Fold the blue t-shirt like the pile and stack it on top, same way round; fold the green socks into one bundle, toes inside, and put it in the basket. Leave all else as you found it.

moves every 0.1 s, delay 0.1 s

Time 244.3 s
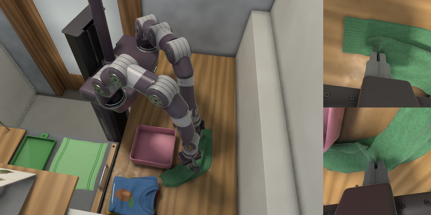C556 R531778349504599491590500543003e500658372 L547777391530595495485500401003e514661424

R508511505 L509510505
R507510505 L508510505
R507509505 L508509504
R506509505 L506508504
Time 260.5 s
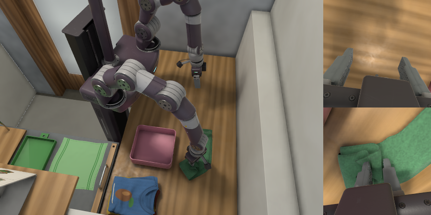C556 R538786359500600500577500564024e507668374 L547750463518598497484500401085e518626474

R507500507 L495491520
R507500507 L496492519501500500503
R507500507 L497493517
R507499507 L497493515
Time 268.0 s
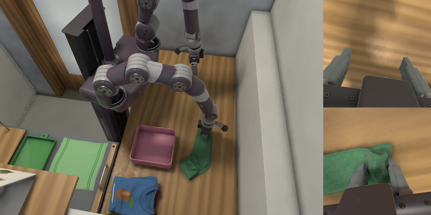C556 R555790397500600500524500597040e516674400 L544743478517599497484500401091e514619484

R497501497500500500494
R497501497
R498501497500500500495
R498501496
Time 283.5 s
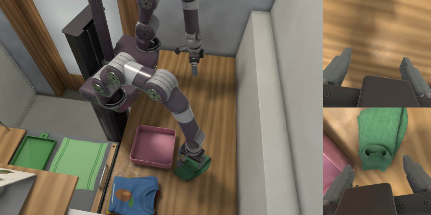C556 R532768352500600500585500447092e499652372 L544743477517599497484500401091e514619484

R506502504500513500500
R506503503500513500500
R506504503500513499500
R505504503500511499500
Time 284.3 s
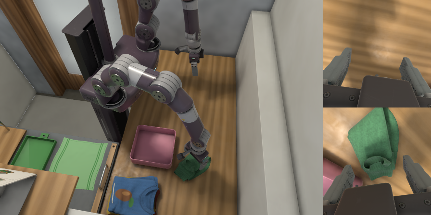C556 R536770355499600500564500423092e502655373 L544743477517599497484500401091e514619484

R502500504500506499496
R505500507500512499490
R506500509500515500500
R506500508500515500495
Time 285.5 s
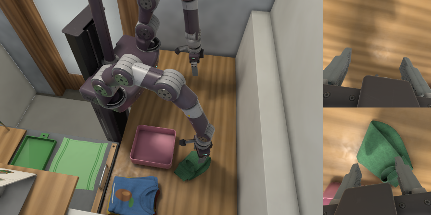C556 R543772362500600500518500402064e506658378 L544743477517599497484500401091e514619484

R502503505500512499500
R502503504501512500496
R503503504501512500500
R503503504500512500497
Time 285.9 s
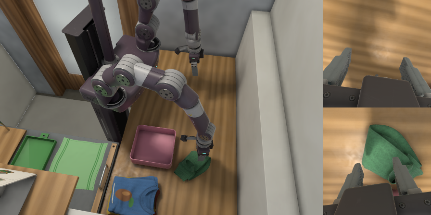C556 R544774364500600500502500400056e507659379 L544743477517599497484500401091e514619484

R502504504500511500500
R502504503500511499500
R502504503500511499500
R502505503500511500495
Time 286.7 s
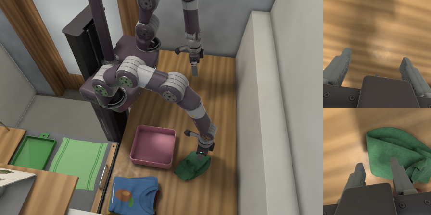C556 R547779366499600500467500406048e509664380 L544743477517599497484500401091e514619484

R500503501
R500500500500502500497
R499499500
hold
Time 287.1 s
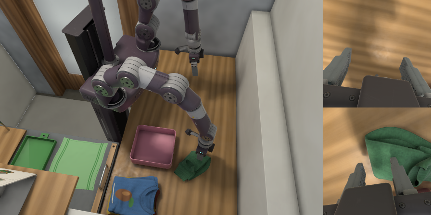C556 R547781367500600500459500409045e510666380 L544743477517599497484500401091e514619484

hold
hold
R499501500
R499504500
R500506500
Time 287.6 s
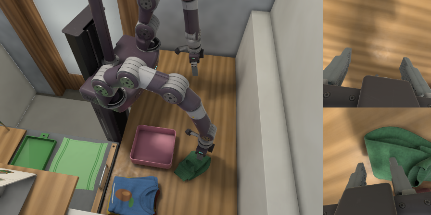C556 R547781367500600500459500409045e510666380 L544743477517599497484500401091e514619484

R499508500
R499510500
R499511500
R499510500
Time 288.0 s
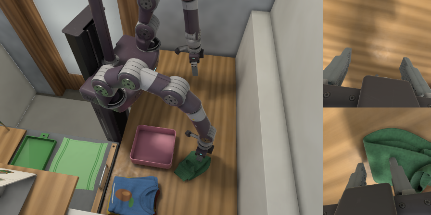C556 R547786367500600500459500409045e511669380 L544743477517599497484500401091e514619484

R499508500
R499507500
R499505500
R499503500
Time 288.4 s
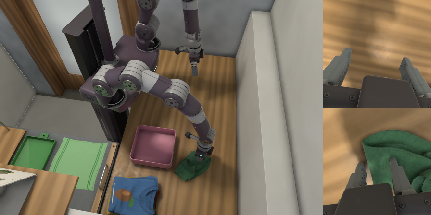C556 R547789366500600500459500409045e511673380 L544743478517599497484500401091e514619484

L499500500
hold
hold
R498502499
R498502498501499499495
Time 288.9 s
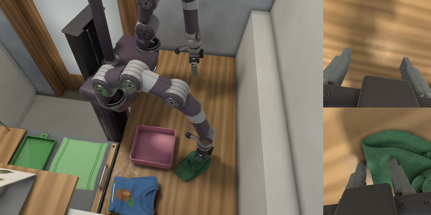C556 R547789366499600499459499409045e511673380 L544743478517599497484500401091e514619484

R498503498
R498503498500500500495
R498502498
R497502498501500500494
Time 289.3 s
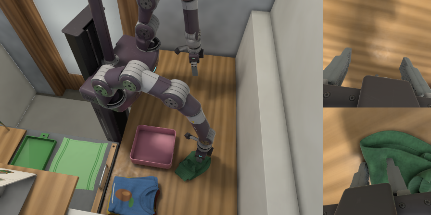C556 R547789365500600499459499409035e511673379 L544743478517599497484500401091e514619484

hold
R497502498501500499494
R497503498
R497502498500500500494
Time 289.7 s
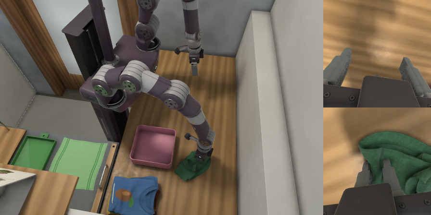C556 R546789365500600500459500409023e511673379 L544743478517599497484500401091e514619484

R497502498
R497503498500500500494
R497502498
R497502498501500500496
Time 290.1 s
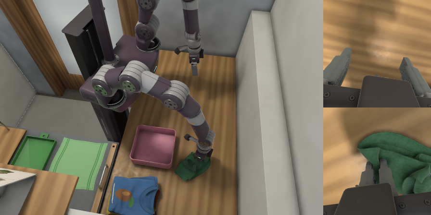C556 R546789364500600499459499409012e511673378 L544743478517599497484500401091e514619484

R497502498
R497502498
hold
R497502499500500500497
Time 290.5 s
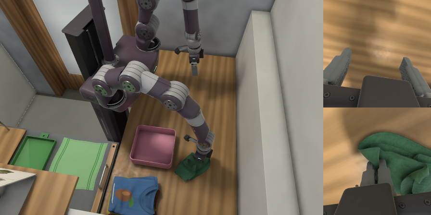C556 R546789363500600500459500409009e510673377 L544743478517599497484500401091e514619484

hold
hold
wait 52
R498501500500501500500
R498500500
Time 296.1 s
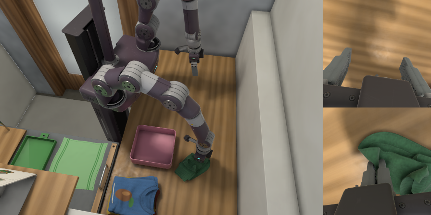C556 R545789363500600500459500409008e510673377 L544743478517599497484500401091e514619484

R497498500500502500500
R497495499500504500500
R497492498500505500500
R497489498500505500500
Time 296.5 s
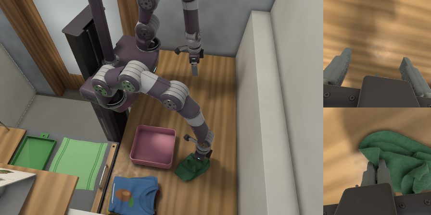C556 R545788363500600500457500410008e510672377 L544743478517599497484500401091e514619484

R496488497500506500500
R495487496500507500500
R494486495500507500500
R492486494500507500500
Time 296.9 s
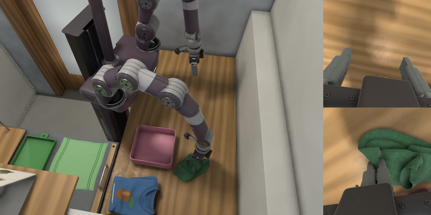C556 R544783361500600500448500415007e508667377 L544743478517599497484500401091e514619484

R491486492500508500500
R489487491500509500500
R489488489500509500500
R488490489500509500500
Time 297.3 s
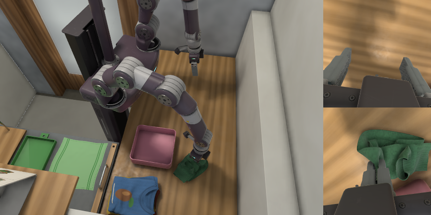C556 R540778358500600500438500421007e505661375 L544743478517599497484500401091e514619484

R488492489500509500500
R488494489500509500500
R489497489500509501500
R490499490500508501500
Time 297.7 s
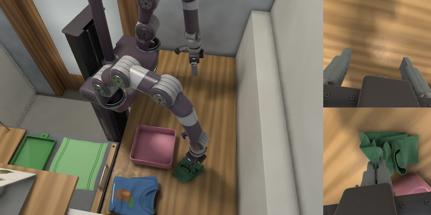C556 R536774353501600500428500430007e502658372 L544743477517599497484500401091e514619484

R490502491500508500500
R491504493500508500500
R493505494500508500500
R495506496500507500500
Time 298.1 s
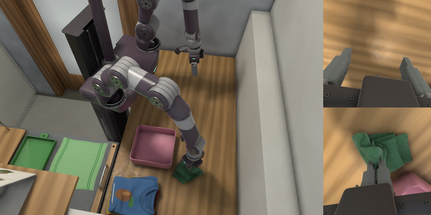C556 R532775349500600500421500439007e500658369 L544743477517599497484500401091e514619484

R496506497500506500500
R497506498500506500500
R498506499500505500500
R498505499499504500500
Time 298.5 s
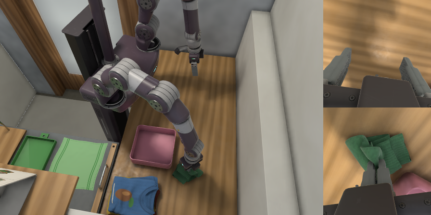C556 R530778347500600500415500447007e500661367 L544743477517599497484500401091e514619484

R499504499499503499500
R499503500500502499500
hold
hold
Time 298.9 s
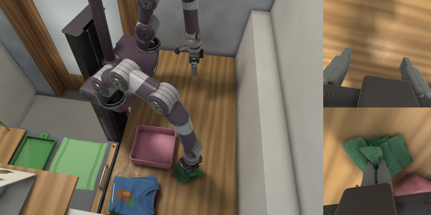C556 R530780347500600500413500451007e500662367 L544743477517599497484500401091e514619484

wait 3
R500499502
hold
hold
R499500500
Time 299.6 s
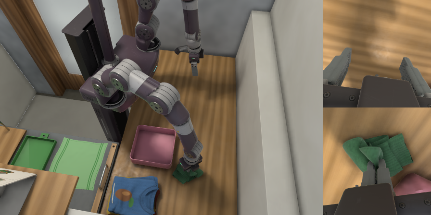C556 R530780347500600500413500451007e501662367 L544743477517599497484500401091e514619484

hold
hold
R498500499
R496502498
R494503497
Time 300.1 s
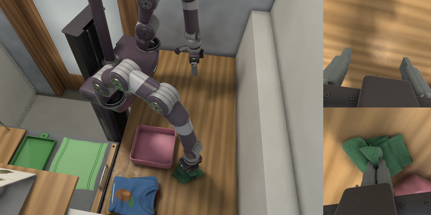C556 R530781347500600500413500451007e501662367 L544743477517599497484500401091e514619484

R494502497
R494501497
R493501497500500500507
R492500496
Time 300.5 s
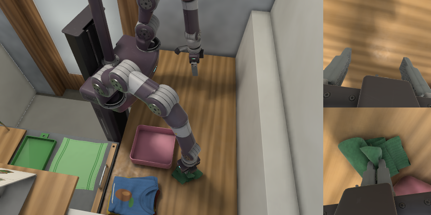C556 R528782345500600500413500451007e500663365 L544743477517599497484500401091e514619484

R492500496500501500521
R492500496
R492500496
R491500495
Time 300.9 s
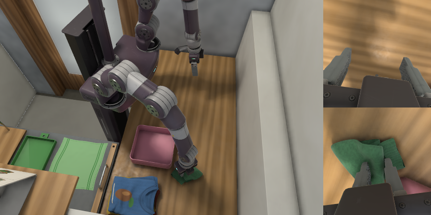C556 R524782343500600500412500452028e498663364 L544743477517599497484500401091e514619484

R491500495
R490501494
R490501494
R490501494
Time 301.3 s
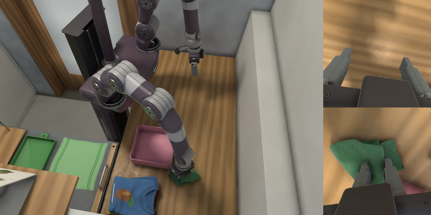C556 R521783341500600500412500452028e496663361 L544743477517599497484500401091e514619484

R491500495
R491500495
R492500496
R494501497
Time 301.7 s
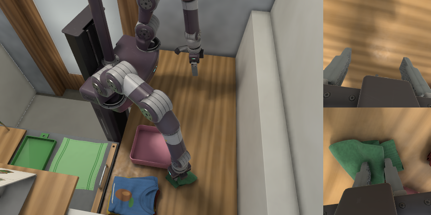C556 R517783339501600500412501452028e494663359 L544743477517599497484500401091e514619484

R496500498499500501503
R498496499
R499491501500500500506
R499486501
